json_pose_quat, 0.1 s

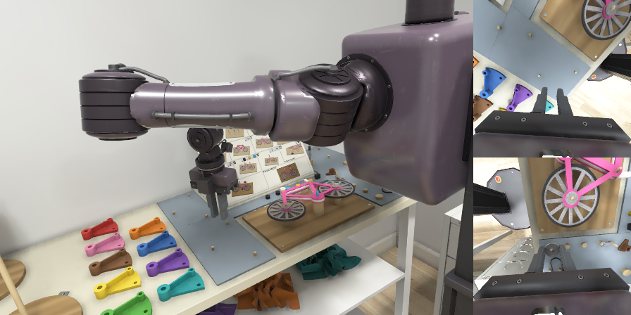R 316 -190 895, 0 0 -100, 100 -6 0, 28. L 389 279 931, 0 0 -100, -89 -45 0, 19. Base. Camera -305 587 1376, 81 -44 -37, -52 -84 -13
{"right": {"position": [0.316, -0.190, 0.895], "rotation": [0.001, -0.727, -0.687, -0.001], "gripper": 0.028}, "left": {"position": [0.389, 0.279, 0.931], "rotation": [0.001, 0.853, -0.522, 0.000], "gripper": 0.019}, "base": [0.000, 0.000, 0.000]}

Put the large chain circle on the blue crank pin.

{"right": {"position": [0.329, -0.145, 0.918], "rotation": [0.000, -0.727, -0.687, 0.001], "gripper": 0.000}, "left": {"position": [0.390, 0.280, 0.930], "rotation": [0.002, 0.853, -0.522, 0.000]}}
